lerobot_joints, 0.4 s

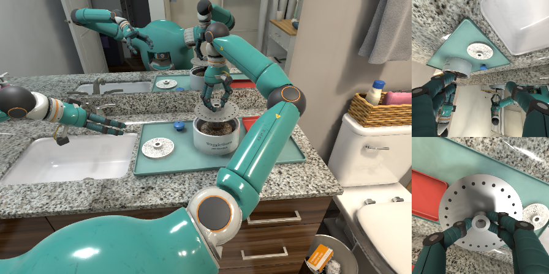R joints 148 88 -91 79 -71 111 102, 526 -392 168, -1 -1 -100, -22 98 0, 23, tips 0 -21 145, 12 19 146, -12 19 146. L joints 149 72 -85 120 -80 43 124, 487 -34 189, 38 -69 -62, 83 54 -9, 92, tips 0 55 146, 12 -54 147, -12 -54 147. Torso joints 315. Base. Camera -184 -130 581, 77 -24 -59, -30 -95 -1
{"right_j1.pos": 148.1, "right_j2.pos": 87.6, "right_j3.pos": -91.5, "right_j4.pos": 78.9, "right_j5.pos": -70.7, "right_j6.pos": 110.7, "right_j7.pos": 101.5, "right_grip.pos": 18, "right_thumb_x.pos": 0.0, "right_thumb_y.pos": -21.2, "right_thumb_z.pos": 144.7, "right_index_x.pos": 11.5, "right_index_y.pos": 18.7, "right_index_z.pos": 146.2, "right_middle_x.pos": -11.5, "right_middle_y.pos": 18.7, "right_middle_z.pos": 146.1, "left_j1.pos": 148.8, "left_j2.pos": 72.2, "left_j3.pos": -84.7, "left_j4.pos": 120.3, "left_j5.pos": -79.6, "left_j6.pos": 42.7, "left_j7.pos": 124.4, "left_grip.pos": 73, "left_thumb_x.pos": 0.0, "left_thumb_y.pos": 55.2, "left_thumb_z.pos": 145.9, "left_index_x.pos": 11.5, "left_index_y.pos": -53.8, "left_index_z.pos": 146.6, "left_middle_x.pos": -11.5, "left_middle_y.pos": -54.1, "left_middle_z.pos": 146.9, "t1.pos": 314.9, "forward.pos": 0.0, "left.pos": 0.0, "turn_left.pos": 0.0}

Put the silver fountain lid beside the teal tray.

{"right_j1.pos": 151.7, "right_j2.pos": 86.6, "right_j3.pos": -88.3, "right_j4.pos": 87.2, "right_j5.pos": -64.8, "right_j6.pos": 114.6, "right_j7.pos": 114.2, "right_grip.pos": 6, "right_thumb_x.pos": 0.0, "right_thumb_y.pos": -6.4, "right_thumb_z.pos": 139.2, "right_index_x.pos": 11.5, "right_index_y.pos": 6.9, "right_index_z.pos": 142.2, "right_middle_x.pos": -11.5, "right_middle_y.pos": 8.2, "right_middle_z.pos": 142.8, "left_j1.pos": 148.7, "left_j2.pos": 72.2, "left_j3.pos": -84.7, "left_j4.pos": 120.3, "left_j5.pos": -79.6, "left_j6.pos": 42.7, "left_j7.pos": 124.4, "left_grip.pos": 73, "left_thumb_x.pos": 0.0, "left_thumb_y.pos": 55.4, "left_thumb_z.pos": 146.0, "left_index_x.pos": 11.5, "left_index_y.pos": -53.4, "left_index_z.pos": 146.6, "left_middle_x.pos": -11.5, "left_middle_y.pos": -54.4, "left_middle_z.pos": 146.9, "t1.pos": 315.0, "forward.pos": 0.0, "left.pos": 0.0, "turn_left.pos": 0.0}
